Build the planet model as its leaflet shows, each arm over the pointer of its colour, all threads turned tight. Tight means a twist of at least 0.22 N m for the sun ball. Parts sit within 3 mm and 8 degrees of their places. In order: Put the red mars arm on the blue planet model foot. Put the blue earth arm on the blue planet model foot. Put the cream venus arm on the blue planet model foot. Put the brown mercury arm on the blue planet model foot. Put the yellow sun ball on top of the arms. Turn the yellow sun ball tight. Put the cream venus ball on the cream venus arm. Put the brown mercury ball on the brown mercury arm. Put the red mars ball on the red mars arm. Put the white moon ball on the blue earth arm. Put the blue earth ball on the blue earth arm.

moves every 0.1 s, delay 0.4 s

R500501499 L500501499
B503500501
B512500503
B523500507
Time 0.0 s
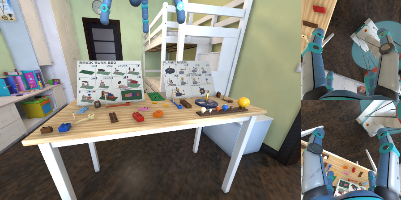C519 R565471285500600499400500505126t500427623i572500623m500572623r428500623e625432248 L495478311500600500600500494126t500573623i573500623m500427623r427500623e425438294 E503520

B533500512
B543501516
B551501518
B558502516
B564502519
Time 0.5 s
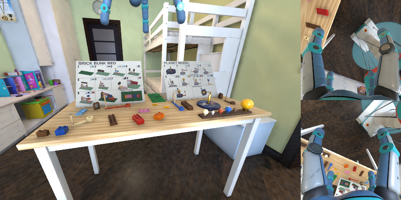C519 R565471285500600499400500505126t500427623i572500623m500572623r428500623e625432248 L495478311500600500600500494126t500573623i573500623m500427623r427500623e425438294 E503520

B566501515
B565502519
B563505516
B560504515
B554503512
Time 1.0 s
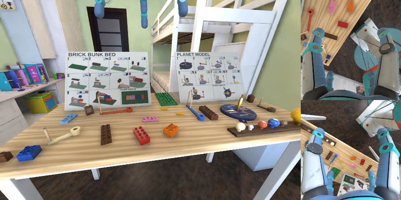C522 R565470280501600498400501505126t500427623i572500623m500572623r428500623e627429234 L494478305500600499600500495126t500573623i573500623m500427623r427500623e423433282 E503520

B543503510
B535504495
B525505490
B513505487
hold
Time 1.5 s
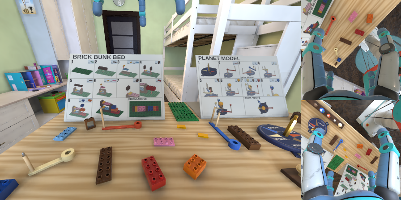C521 R565470282501600498400501505126t500427623i572500623m500572623r428500623e626429240 L494477307500600499600500495126t500573623i573500623m500427623r427500623e423434287 E503520

hold
hold
hold
hold
hold
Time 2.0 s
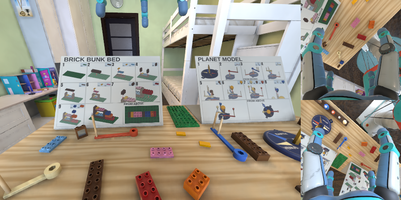C520 R565470282500600499400500505126t500427623i572500623m500572623r428500623e625430243 L495477308500600501600500494126t500573623i573500623m500427623r427500623e424434290 E503520

hold
hold
hold
R499500499t500501500i499500500m500499500r501500500 L498499497 B500500500
R494503500501498500500t500509500i491500500m500491500r509500500 L493500494
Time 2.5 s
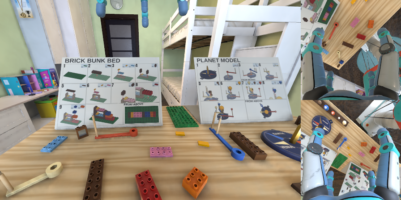C520 R565470282500600499400500505126t500427623i572500623m500572623r428500623e626430243 L494477308500600500600500494126t500573623i573500623m500427623r427500623e424435290 E503520

R488509505502496499500t500512500i488500500m500488500r512500500 L485501491
R478517511503493498500t500511500i489500500m500489500r511500500 L474502485
R469523515504490498500t500508499i490500499m500490499r510500499 L464503478
R464527518504488498500t500506500i489500500m500489500r511500500 L458504475
R462529519504488498500t500505500i489500500m500489500r511500500 L456505473
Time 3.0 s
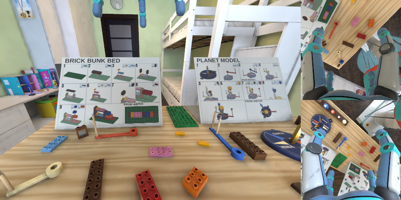C520 R563472284501600500400501502115t500436624i564500624m500564624r436500624e624430245 L491478306500600500600500494126t500573623i573500623m500427623r427500623e420435289 E503520

R463529520505488499500t500505500i488500500m500488500r512500500e468508538 L456505473
R463530519505487499500t500507500i489500500m500489500r511500500e466509535 L456504474
R463529519506488498500t500508500i488500500m500488500r512500500 L458504474
R463529519505488498500t500509500i488500500m500488500r512500500 L461504476499500501500
R463529520505488498500t500508500i488500500m500488500r512500500 L470502482
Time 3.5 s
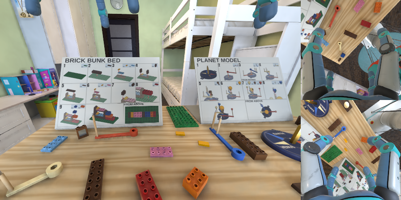C520 R545487295504600508402505482088t500446623i548500623m500548623r452500623e611431263 L469481294500600501600500494126t500573623i573500623m500427623r427500623e397436283 E503520

R464530520505488498500t500510500i494500500m500494500r506500500 L482501488e485504490
R464529519505487499500t500512500i495500500m500495500r505500500 L492500493
R464529519505487499500t500506500
R464529519506488498500t500507498i487500496m500487496r513500496
R463530519506488498500t500504500i499500500m500499500r501500500e461525516
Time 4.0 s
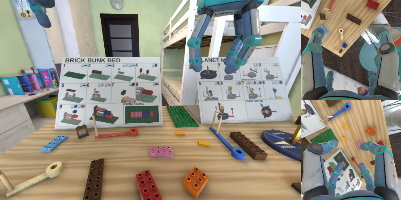C520 R525504306505598518409512460059t500459623i532500623m500532623r468500623e592437279 L452483284500600500600500495126t500573623i573500623m500427623r427500623e380438272 E503520

R464529519505488498500t500507499i493500498m500493498r507500498e462523512
R464529520505488498500t500501500i505500501m500505501r495500501
R464529520505488499500
R464529519505487499500t500499501i505500501m500505501r495500501
R465528519505488498500
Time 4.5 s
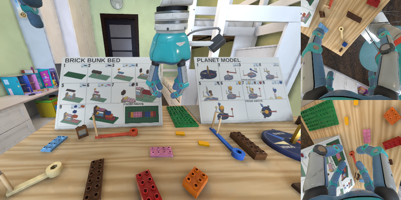C520 R505521318503596527421519441041t500470623i525500622m500525622r475500622e571447287 L451483284499600500600501495126t500573623i573500623m500427623r427500623e380437271 E503520

R468526517505489498500
R476519512504491499500
R485511507503495500500
R493504503502498500500
hold
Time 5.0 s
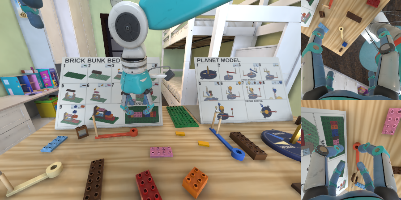C520 R486537329499594535437527427045t500471623i529500623m500529623r471500623e552462289 L451483284499600500600501495126t500573623i573500623m500427623r427500623e380437271 E503520

hold
hold
hold
hold
R501498497 L500497497
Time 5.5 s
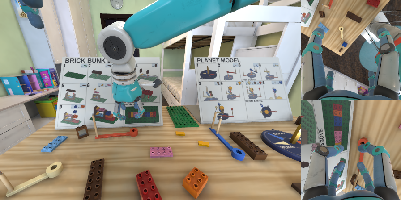C520 R481540332498593537441529425045t500471623i529500623m500529623r471500623e547465288 L451483284499600500600501495126t500573623i573500623m500427623r427500623e380437271 E503520

R501497497
hold
hold
R500499498
hold
R501504497
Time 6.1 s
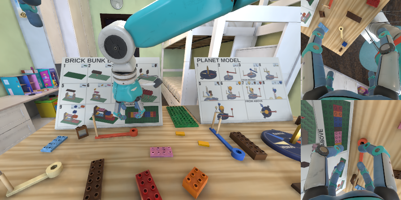C520 R482540332498593537441529425045t500471623i529500623m500529623r471500623e548465289 L451483283499600500600501495126t500573623i573500623m500427623r427500623e380437271 E503520

R502511496
R503521496
R504527496e495521500
R504524496
R502517497
R501513497
R501512497
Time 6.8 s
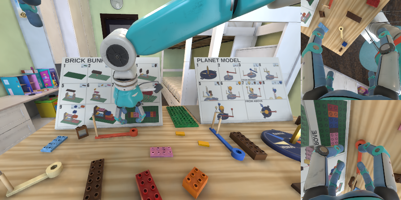C520 R483547331498593537441529425045t500471623i529500623m500529623r471500623e548469289 L451483283499600500600501495126t500573623i573500623m500427623r427500623e380437271 E503520

R501510498
R500509498
R500505498
hold
Rm500502501
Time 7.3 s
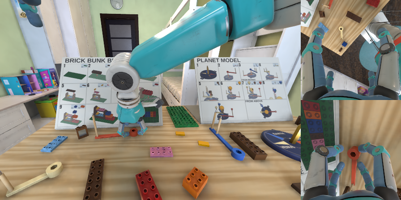C520 R483557330498593537441529425045t500471623i529500623m500529623r471500623e547475288 L451483283499600500600501495126t500573623i573500623m500427623r427500623e380437271 E503520

hold
Rt500504499i498500500m500499501r503500500
Rt500506500i496500500m500497501r504500500
Rr504500500
R501500499t500504500i496500500m500497500r504500500
Rt500505500i496500500m500496501r504500500
Rt500505500i496500500r504500500
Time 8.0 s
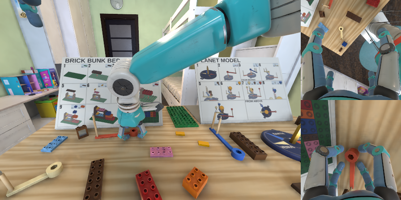C520 R483558330498593537441529425039t500474623i528500623m500527622r473500623e546476288 L451483283499600500600501495126t500573623i573500623m500427623r427500623e380437271 E503520

Rt500505500i496500500m500497501r504500500
Rt500505500i496500500m500496500r504500500
Rt500500499i496500500m500501500r504500500
Rt500499499i501500500r505500500
Ri501500500r505500500
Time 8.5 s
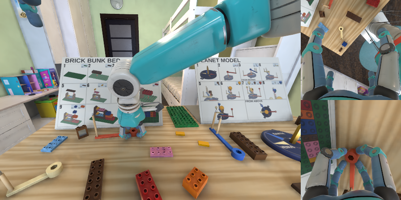C520 R483559330498593537441529425027t500481623i522500623m500521623r478500623e546476288 L451483283499600500600501495126t500573623i573500623m500427623r427500623e380437271 E503520

Rt500506498i493500497m500493498r505500498
Rt500511496i485500494m500486495r512500494
Rt500513495i481500492m500482492r516500491
Rt500510495i485500493m500485493r514500492
R500494498t500511495i483500492m500483492r516500492
R500487498t500512495i481500491m500481491r517500491
R501476499500501500500t500509496i482500491r514500493
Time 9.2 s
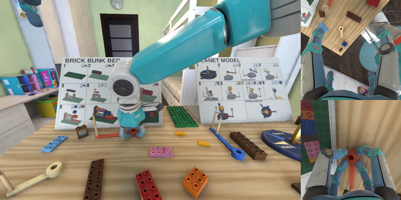C520 R483559330498593538441529425024t500483623i520500623m500520623r482500623e546476288 L451483283499600500600501495126t500573623i573500623m500427623r427500623e380437271 E503520

R501466498t500509495m500482491r515500492
R506458494500502501500r515500491e510476502
R514454487500504502500
R523458480500508503500
R531465474499511504500
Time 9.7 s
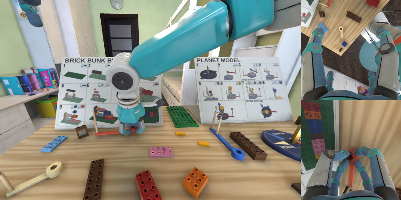C520 R483552330498593538440529425019t500486622i519500622m500519623r485500622e548470289 L451483283499600500600501495126t500573623i573500623m500427623r427500623e380437271 E503520

R535469472499512505500
R536470471499513505500
R535470471499513505500e537480493
R535470471499512505500e537480490
R535469471499512505500
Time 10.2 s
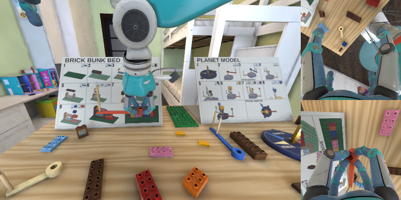C520 R495530321498593538430525434019t500486621i519500622m500519623r485500622e565452289 L451483283499600500600501495126t500573623i573500623m500427623r427500623e380437271 E503520

R536471471499513504500
R535470471499513504500
R535470471499512505500
R535469471500512505500
R536469471500512505500e539486470
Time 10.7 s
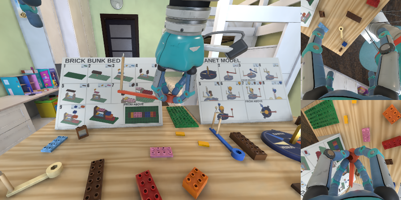C520 R514515306498593538414517452019t500486621i519500622m500519623r485500622e586440282 L451483283499600500600501495126t500573623i573500623m500427623r427500623e380437271 E503520

R535469471499513505500
R533471472499512505500
R523479480499508503500
R511488489499504501500
R505493494500503500500
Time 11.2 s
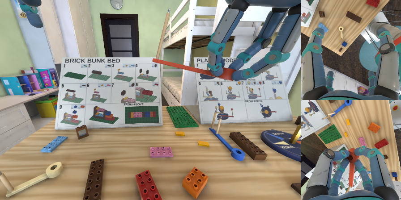C520 R534499291498592538404509473019t500486621i519500622m500519623r485500622e607430266 L451483283499600500600501495126t500573623i573500623m500427623r427500623e380437271 E503520

R505494494500502501500 L499499499
R506493494500502501500
R505493494500502501500
R504494494500502501500
R505494494500502501500
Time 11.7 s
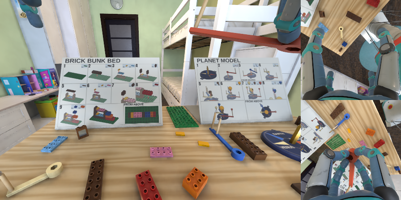C520 R544491284498593538401505484019t500486621i519500622m500519623r485500622e616428256 L451483283499600500600501495126t500573623i573500623m500427623r427500623e380437271 E503520

R504494493499502500500e505517508
R502494493e505538526
R505494494500502501500e507556533
R508492493500503502500e503565535
R509491491500504502500e494569537
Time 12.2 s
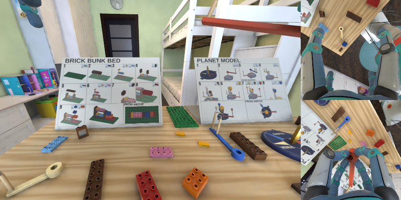C520 R547488281498593538401503488019t500486621i519500622m500519623r485500622e619430253 L451483283499600500600501495126t500573623i573500623m500427623r427500623e379438271 E503520

R507492492500504502500e487559531
R504495495e491535516
hold
hold
hold
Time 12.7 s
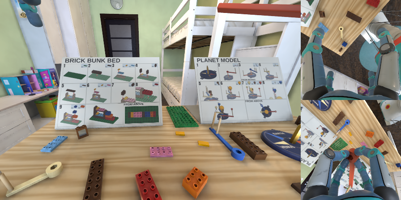C520 R551485278498593537400501493019t500486621i519500622m500519623r485500622e618459270 L451483283499600500600501495126t500573623i573500623m500427623r427500623e379437271 E503520

hold
hold
R497498498
hold
hold
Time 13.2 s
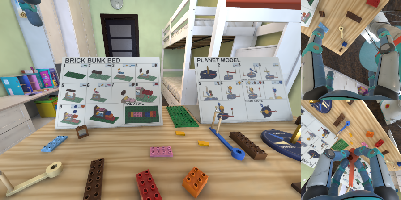C520 R552484278498593537400500494019t500486621i519500622m500519623r485500622e617460271 L451483283499600500600501495126t500573623i573500623m500427623r427500623e380437271 E503520

hold
R499498497
B500500503
B499500510
B499500520
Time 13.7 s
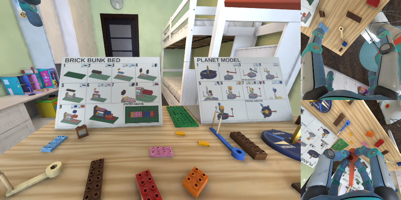C520 R551484278498593537400500494019t500486621i519500622m500519623r485500622e617460272 L451483283499600500600501495126t500573623i573500623m500427623r427500623e380437271 E503520

B499500530
R498498498 L499499498 B499501537
B498503544
B498505550
B497507558
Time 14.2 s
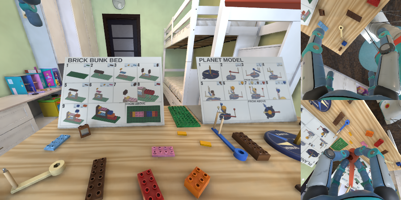C520 R551484278498593537400500494019t500486621i519500622m500519623r485500622e616460273 L451483283499600500600501495126t500573623i573500623m500427623r427500623e379437269 E503520

R498499499 L499499498 B497509563
B497512570
B496515573
B496518577
L499498498 B497521585
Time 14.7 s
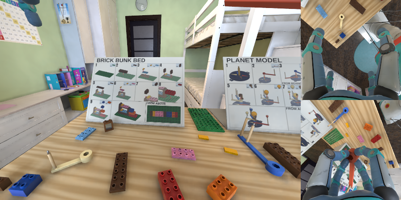C520 R551484278498593537400500494019t500486621i519500622m500519623r485500622e615460275 L451483283499600500600501495126t500573623i573500623m500427623r427500623e378437267 E503520

R498498498 B497524587
B498528589
B498530599
R497497494501499500500 B496532613
L499497491 B493535624
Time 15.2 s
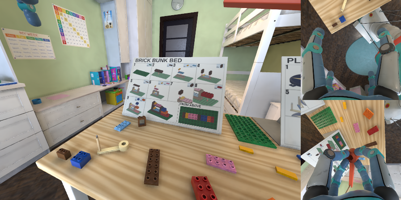C520 R551484278498593537400500494019t500486621i519500622m500519623r485500622e615460274 L450483283499600500600501495126t500573623i573500623m500427623r427500623e378437268 E503520

R497498496 B489538630
L499500499 B487542630
R496499495 B486546629
B484551629
B485556619
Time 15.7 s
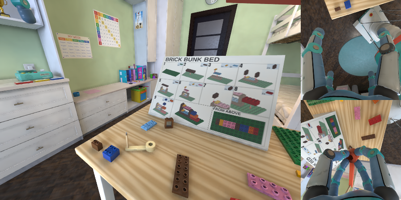C521 R551484277498593538400500494019t500486621i519500622m500519623r485500622e614459274 L450482282499600500600501495126t500573623i573500623m500427623r427500623e377437265 E503520

L500499498 B486561609
B496567577
R500501508 L502503509 B500570554
R500500504 B500572530
R500496497500501500500 L501497499 B502577496
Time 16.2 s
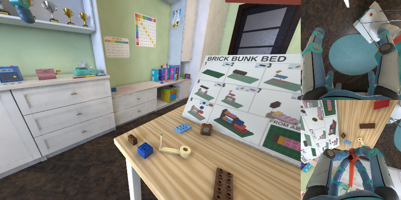C520 R550484277498592538400501493019t500486621i519500622m500519623r485500622e614459276 L450482282499600501600501495126t500573623i573500623m500427623r427500623e377437266 E503520

B500578485
R501503511
B491578488
B479575508
B469572513
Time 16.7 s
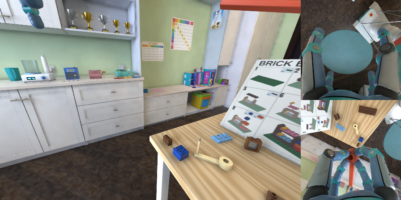C519 R550484280498592538400501494019t500486621i519500622m500519623r485500622e618462275 L450482286500600501600500494126t500573623i573500623m500427623r427500623e381439278 E503520

B461571508
B453571500
B445570494
B438570490
B431570482
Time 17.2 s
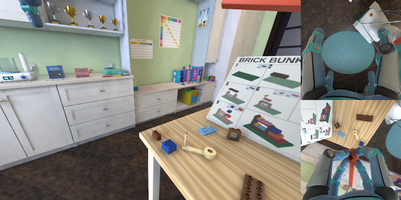C520 R551484278498593538400501494019t500486621i519500622m500519623r485500622e616460270 L450482284499600500600501494126t500573623i573500623m500427623r427500623e379438270 E503520

R492498493 L494501495 B426571475
B424571475
R491498496 B428569477
B432568478
L498502505 B433563492
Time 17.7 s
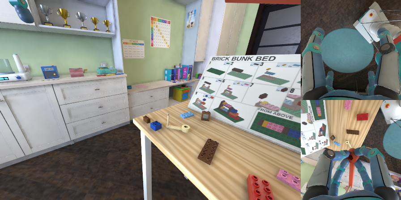C521 R550484276498593538400500494019t500486621i519500622m500519623r485500622e611458266 L449482282499600500600501494126t500573623i573500623m500427623r427500623e374438264 E503520

B438560495
L494507515498500499500 B445560499
R499501502 L500501501 B453560500
B462558505
B472557509
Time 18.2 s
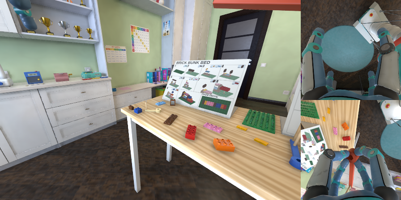C519 R547484280498592539400501494019t500486621i519500622m500519623r485500622e608461276 L447483286499600501600501495126t500573623i573500623m500427623r427500623e372441271 E503520

B482556514
hold
hold
R496500500
hold
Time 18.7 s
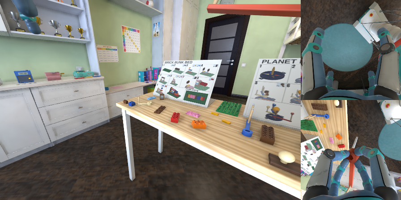C519 R547485281498593538400501494019t500486621i519500622m500519623r485500622e607461279 L447483286499600500600501495126t500573623i573500623m500427623r427500623e371441272 E503520

hold
hold
hold
L498501500
hold
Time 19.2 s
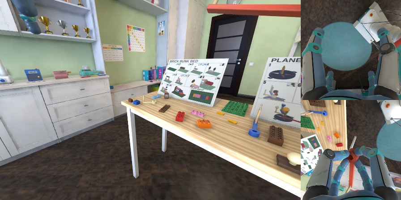C519 R547485281498593537400501494019t500486621i519500622m500519623r485500622e607460279 L447483286499600500600501494126t500573623i573500623m500427623r427500623e371441272 E503520

hold
R497500499500500500500 L498501499 B500500500 E496500
E479499
R497501499 E449497
E415496
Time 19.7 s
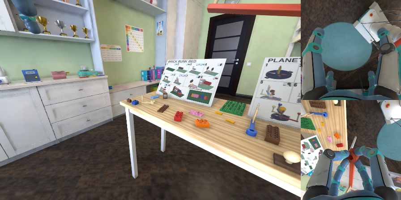C519 R547484281498593538400501494019t500486621i519500622m500519623r485500622e607460279 L447483286499600500600501494126t500573623i573500623m500427623r427500623e371441272 E503520

E386494
E367493
E362493
E370493
E393495
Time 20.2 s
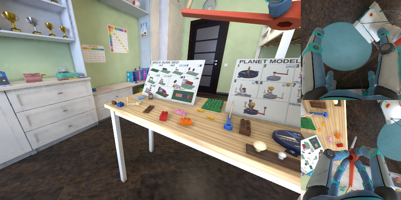C519 R533485291490593536404501471019t500486621i519500622m500519623r485500622e591461303 L434483272499600500598501518126t500573623i573500623m500427623r427500623e364441241 E489519

E427496
hold
hold
hold
hold
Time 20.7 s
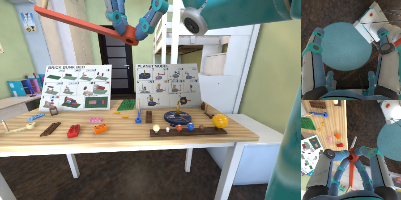C518 R484485298469593522444501417019t500486621i519500622m500519623r485500622e522461345 L419484222500600500565501576126t500573623i573500623m500427623r427500623e384442153 E451517

hold
hold
hold
R497506501500503499500e528505510
R493514505501506498500e532502511
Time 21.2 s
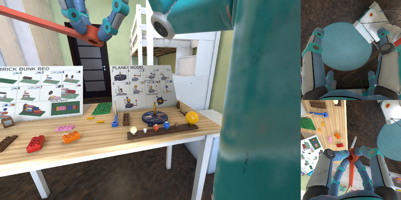C517 R478485296467593519452501412019t500486621i519500622m500519623r485500622e511461346 L420484215500600500558501581126t500573623i573500623m500427623r427500623e391442143 E445517

R489524511502511497500e534501512
R486533516502515496500e534500511
R484538519502518495500e529499509
R484539520502518494500e523499507
R484539519502518494500e515502505
